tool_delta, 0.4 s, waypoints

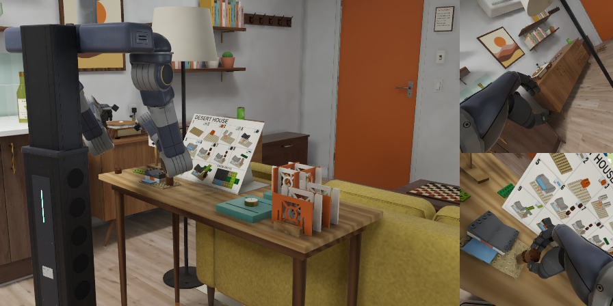R -242 444 1874, -1 100 2, 67 -1 75, 24, tips 15 27 124, 24 66 125, 5 65 125, -10 42 56, -22 41 51. L -577 311 2235, 1 82 57, -3 57 -82, 46, tips 15 -16 124, 24 -77 125, 7 -77 125, -10 -41 66, -21 -39 59. Base. Camera 523, 0 20 98, 100 0 0

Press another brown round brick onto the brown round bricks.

R504502508499499503485t501523492i498488496m501490496r500500500l500501500 L500500500500500500501t500500500i500500500m500500500r500500500l500500499 B500500500
